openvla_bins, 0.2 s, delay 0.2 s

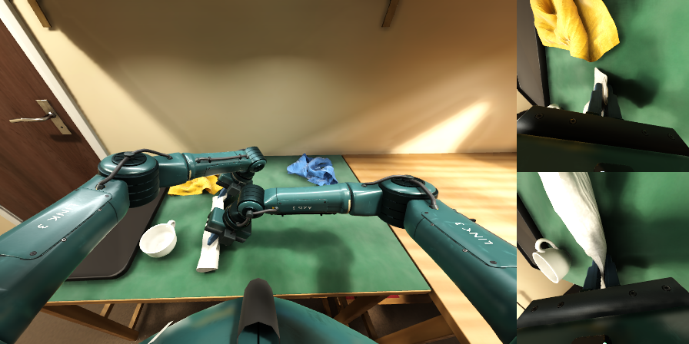R -129 201 516, -55 65 53, 84 43 35, 9. L -130 94 638, -56 63 54, 83 43 35, 6. Base. Head 0 40. Camera 1309, 0 -77 -64

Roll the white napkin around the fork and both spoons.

127 129 129 128 138 116 12 128 129 128 128 138 117 11 128 128 128 128 128
